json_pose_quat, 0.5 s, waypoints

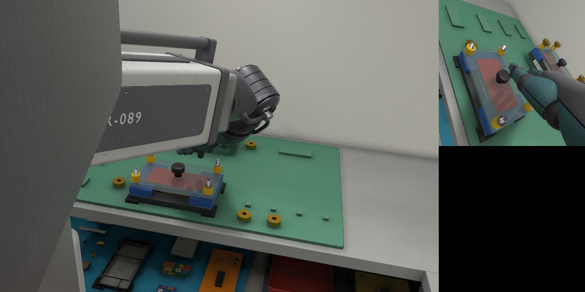R 502 -268 88, -5 -2 -100, 94 34 -6, 18, tips 57 100 78, 27 134 99, 4 133 112, -17 133 102, -41 112 89. Base. Camera -204 -227 536, 88 -7 -47, -5 -100 5
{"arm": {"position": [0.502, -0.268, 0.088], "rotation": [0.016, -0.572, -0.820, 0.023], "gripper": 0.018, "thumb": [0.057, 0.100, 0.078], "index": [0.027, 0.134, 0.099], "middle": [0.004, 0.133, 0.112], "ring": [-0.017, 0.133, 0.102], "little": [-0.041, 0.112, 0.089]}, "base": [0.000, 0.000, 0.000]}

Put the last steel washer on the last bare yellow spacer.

{"arm": {"rotation": [0.017, -0.574, -0.818, 0.024], "gripper": 0.000, "thumb": [0.033, 0.079, 0.094], "index": [0.029, 0.111, 0.115], "middle": [0.005, 0.030, 0.081], "ring": [-0.008, 0.026, 0.073], "little": [-0.020, 0.029, 0.068]}}
